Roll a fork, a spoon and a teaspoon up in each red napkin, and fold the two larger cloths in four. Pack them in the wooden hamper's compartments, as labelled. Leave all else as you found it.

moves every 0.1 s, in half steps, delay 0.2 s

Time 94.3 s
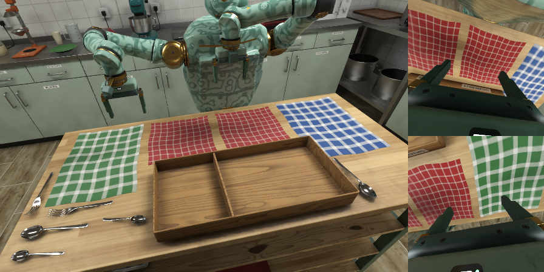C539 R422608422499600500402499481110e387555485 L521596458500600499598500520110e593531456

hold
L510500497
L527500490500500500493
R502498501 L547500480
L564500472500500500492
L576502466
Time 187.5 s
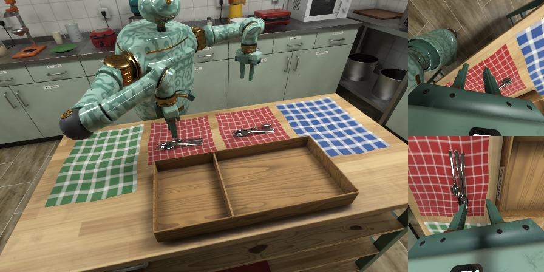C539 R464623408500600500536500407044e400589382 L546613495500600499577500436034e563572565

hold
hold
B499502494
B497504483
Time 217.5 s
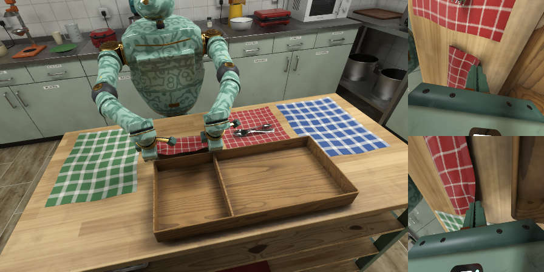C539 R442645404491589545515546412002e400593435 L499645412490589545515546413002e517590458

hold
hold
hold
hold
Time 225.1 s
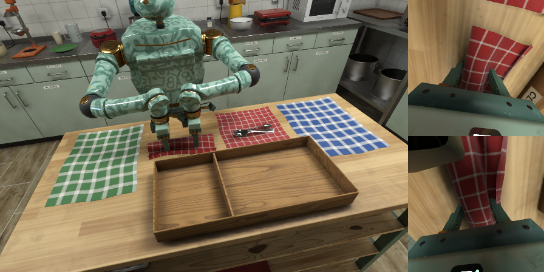C539 R452650421500600500517500401059e382606437 L482649427500600500517500401060e542596468

hold
R502500501500500500497 L502498501500500500497
hold
R499498502500500500497 L499498502500500500497
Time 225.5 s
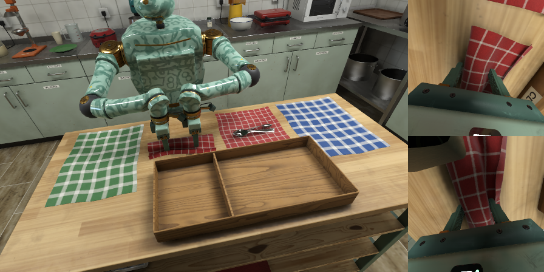C539 R451650421500600500517500401053e381606437 L482649427500600500517500401059e542597468

R499498502
R499498502500500500497 L499500502500500500497
hold
L502500501500500500497
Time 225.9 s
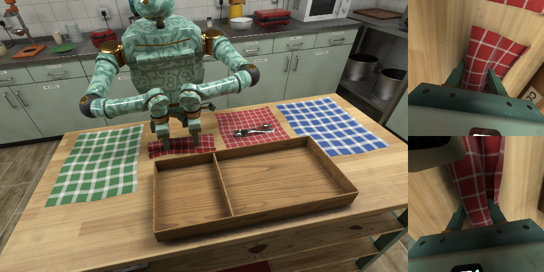C539 R451650421500600500517500401048e382606437 L482649427500600500517500401051e542596468

hold
hold
R500500500500500500497 L499498502500500500497
hold
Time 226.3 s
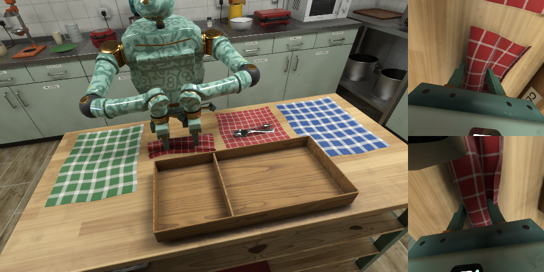C539 R451650421500600500517500401048e381606437 L482649427500600500517500401048e542597468

R502498501500500500497 L500498500498500499497
hold
L499500502500500500500
R499500502
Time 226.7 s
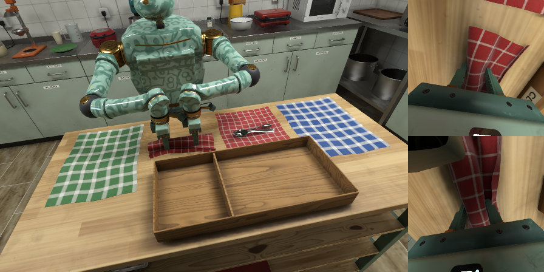C539 R452650421500600500517500401042e382606437 L482649427501600500517500401042e542596468

hold
hold
R500498500498500499497 L500498500500500500497
hold
R499500502500500500497 L499498502500500500497
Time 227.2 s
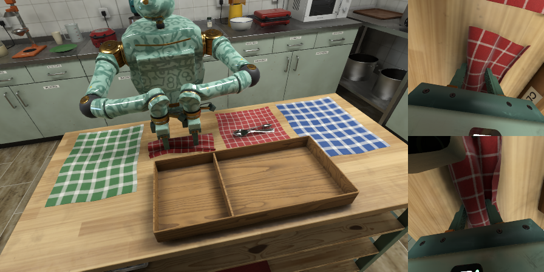C539 R452650421500600500517500401041e382606437 L482649427500600500517500401041e542597468

hold
R500500500500500500497 L502500501500500500497
R500498500
R499498502500500500497
